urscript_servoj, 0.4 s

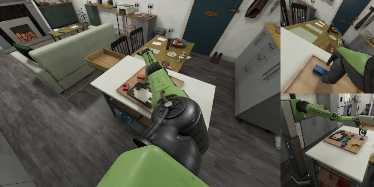R joints 53 48 22 -58 56, 491 -733 68, 8 0 -100, 1 -100 0, 24, tips 15 20 124, 15 73 125, 6 44 74, -10 40 66. Torso joints 738. Base. Head -53 52. Camera 95 -61 627, 37 -50 -78, -80 -60 0
servoj([0.9250, 0.8456, 0.3820, -1.0200, 0.9690])
rq_move(193)
set_thumb([0.015, 0.020, 0.124])
set_index([0.015, 0.073, 0.125])
set_middle([0.006, 0.044, 0.074])
set_ring([-0.010, 0.040, 0.066])
set_torso([0.738])
set_base([0.000, 0.000, 0.0000])
set_head([-0.9297, 0.9021])

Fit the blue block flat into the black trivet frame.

servoj([0.9243, 0.8328, 0.2722, -0.8567, 1.0042])
rq_move(192)
set_base([0.000, 0.000, 0.0001])
